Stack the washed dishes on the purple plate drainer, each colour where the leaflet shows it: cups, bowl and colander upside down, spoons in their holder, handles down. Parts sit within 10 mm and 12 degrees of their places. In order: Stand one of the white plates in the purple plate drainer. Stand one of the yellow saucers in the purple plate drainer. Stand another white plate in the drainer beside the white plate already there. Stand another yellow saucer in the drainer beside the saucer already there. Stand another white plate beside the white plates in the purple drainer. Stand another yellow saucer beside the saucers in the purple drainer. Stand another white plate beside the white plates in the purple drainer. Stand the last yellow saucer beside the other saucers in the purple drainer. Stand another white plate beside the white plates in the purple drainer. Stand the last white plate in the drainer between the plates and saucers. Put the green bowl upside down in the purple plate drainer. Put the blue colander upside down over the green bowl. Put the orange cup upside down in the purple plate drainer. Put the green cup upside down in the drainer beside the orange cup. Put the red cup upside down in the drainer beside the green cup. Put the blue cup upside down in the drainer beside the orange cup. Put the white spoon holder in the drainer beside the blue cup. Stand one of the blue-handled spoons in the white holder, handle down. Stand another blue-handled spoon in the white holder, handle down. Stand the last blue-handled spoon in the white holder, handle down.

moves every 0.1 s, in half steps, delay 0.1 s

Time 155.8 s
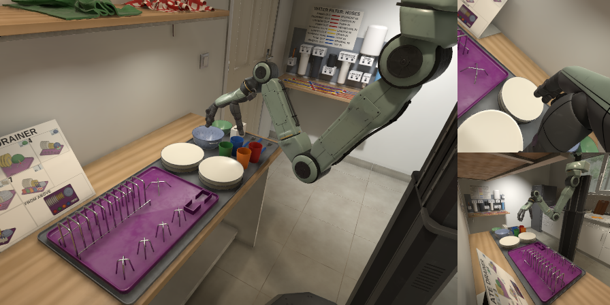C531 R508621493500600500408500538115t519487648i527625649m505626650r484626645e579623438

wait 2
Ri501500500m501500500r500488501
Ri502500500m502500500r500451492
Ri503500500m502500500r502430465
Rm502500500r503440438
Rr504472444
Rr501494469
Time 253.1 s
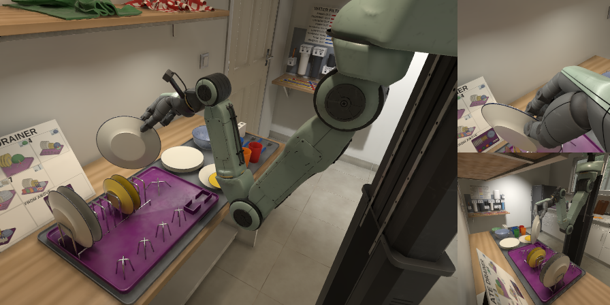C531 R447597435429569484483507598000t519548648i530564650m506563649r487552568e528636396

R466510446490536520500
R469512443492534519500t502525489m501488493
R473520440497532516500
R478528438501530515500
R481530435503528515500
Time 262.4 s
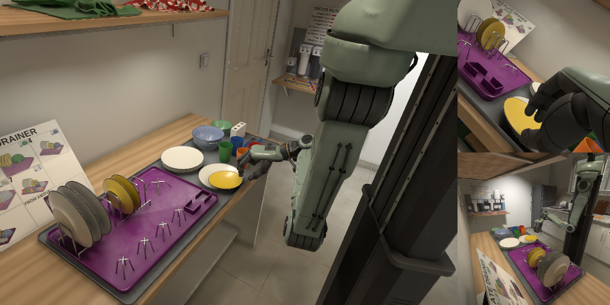C531 R533661472455589507414454521022t520536648i530576650m508577650r487548579e566643386

R492538500503508533500
R485532501502506519500
R481526502502504509500
R481522502
R487514502
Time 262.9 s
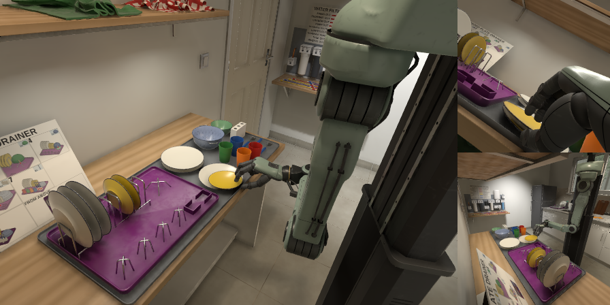C531 R529670473432572513432431524024t519535649i531577650m508578650r487548579e565644381

R491508502
hold
hold
Rt500501500
hold
Rt500502500i500498500m500498500
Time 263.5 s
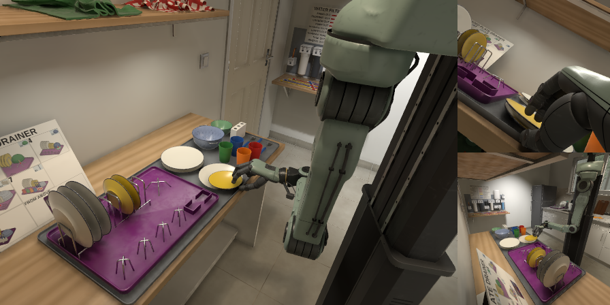C531 R527672473432572513432431524024t520534649i531577650m508578650r487548579e564644381

Ri500494500m500495500
hold
Ri500494500m500495500
Ri500494500m500495500
Ri500494500m500495500
Ri500494500m500495500
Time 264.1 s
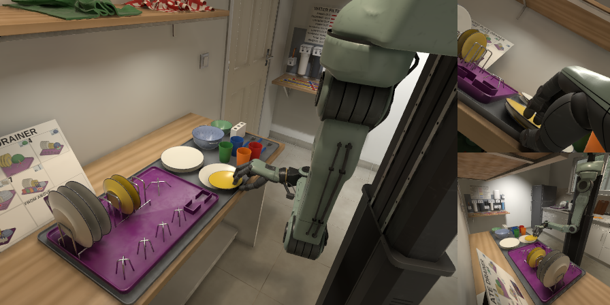C531 R527672473432572514432431524017t520535649i531570650m508571650r487548579e564644381

Ri500498500m500495500
Ri500499499m500495500
Rt500504499i500496499m500500499
Rt500510498i499493498m500499499r500500499
Rm500499499r500500498
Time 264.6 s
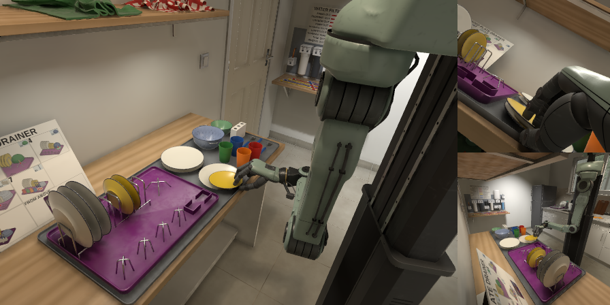C531 R527672473432572514432431524012t520535649i531567651m508564650r487548579e564644381

Rr500500497
hold
hold
R496490501503498507500
R496476499505496513500
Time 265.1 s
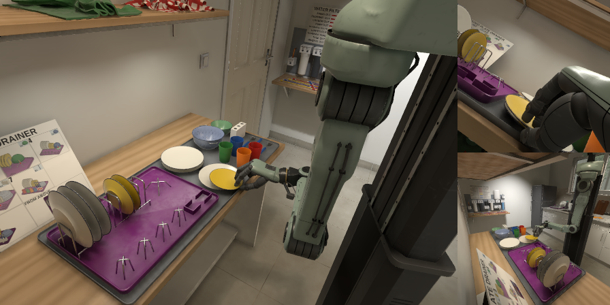C531 R527672473432572513432431524007t520536649i530562650m508563649r487548576e564644381

R498456502511494525500r500501499
R496442499512490531500t500506498i499497499m500498499
R483432493502486523500t501505499i499495499
R464428489490484508500t501506498m500497499r500500499
R444432483476486489500t501507498i499493498
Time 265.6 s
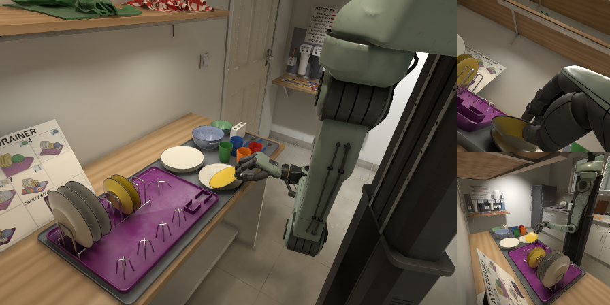C531 R525659472419557512445418515001t520542648i530561650m508563648r487549575e565643384

R431442478464488474500t501509498m500496499r500500498
R428448475462494468500t501510498i498493497m499495498
R431454476462502464500t501512497i498493497m499494497
R435456477464508464500t502513496i498492497m499493497r500500499
R437458477468516467500t502514496i498492497
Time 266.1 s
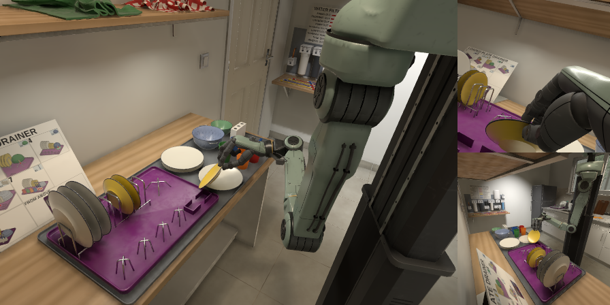C531 R507644465435574485426442533000t519542648i530560650m508562649r487549573e564643386

R439460477470522467500t502515496i498491497r500501499
R439462477471528470500t502517495i497491496m500493496r500501499
R439462477475536474500t503518494i497490496m499492496r500501499
R439460477476540479500t503519494i497489496m499491496r500500499
R440462476478542485500t503520493r500500499
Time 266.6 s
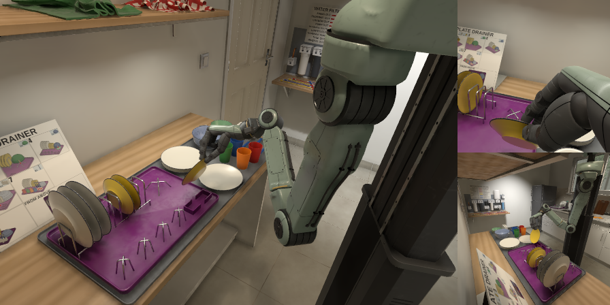C531 R491634459454585474425479563000t519542649i530559650m508561649r487550572e560643390

R442464476484544491500t503521493i497488495r500500498
R444466476485546495500t503523492m499491495
R444466476485546501500
R444468476488546508500t504525491i495489495
R444470476488546510500t504526490m500490494r500501499
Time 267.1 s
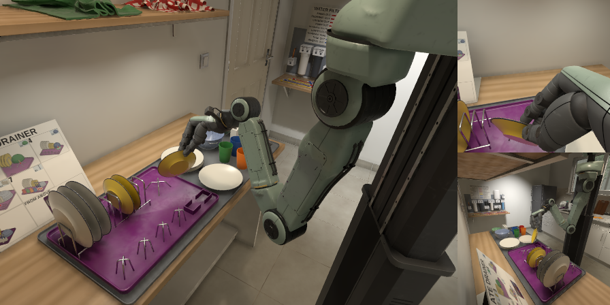C531 R474624452451584479458498591000t519542649i532557649m507560649r487550570e552642392

R442474474489546512500
R440478472491546516500t505528489i496486494m499490494
R440480472490546518500
R438486471490546520500t505529489i497484493m498489494r500500499
R437492467489546522500
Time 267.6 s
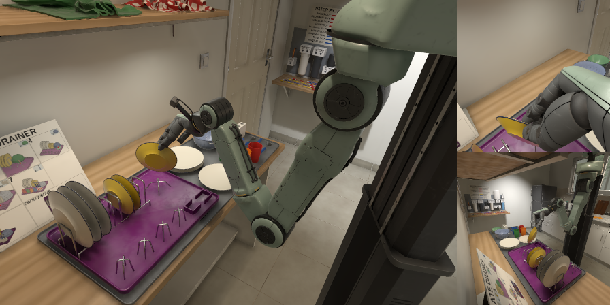C531 R457617446434575496502506600000t518542648i528558650m507559648r487551569e544641388

R441496468491542523500
R455498472496532518500
R471498482498520512500
R489500492499508506500
hold
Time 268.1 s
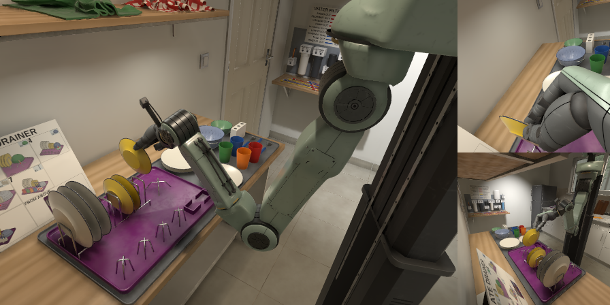C531 R442615439424563517533515593000t518542649i524558649m508558648r487551568e535640384

hold
hold
R495500495496500501500
R490504488493500503500
R486508481489498504500
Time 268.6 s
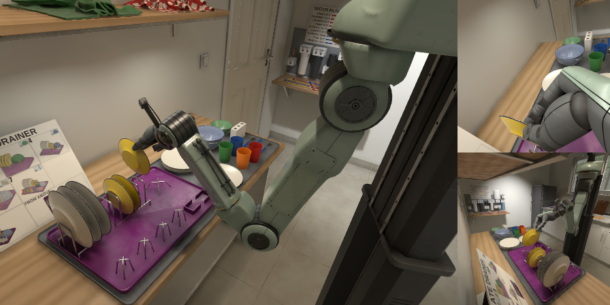C531 R442615439424563517534517593000t518542649i524558649m508558648r487551568e535640383

R482510478487498505500
R487512483491498504500t505529488i501483492m499491495r500500499
R494516491494500501500
R499520496i500485493
R500524500i497490495m497488493
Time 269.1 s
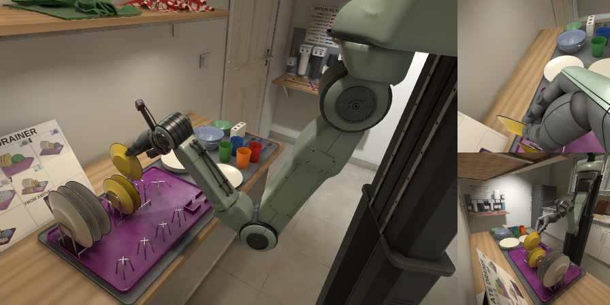C531 R438619434422561511533526591000t519542649i530557649m510559648r487551567e535639383

R504530503i496492496
R503536505
R503542505i496489495
R503548505
R504552503
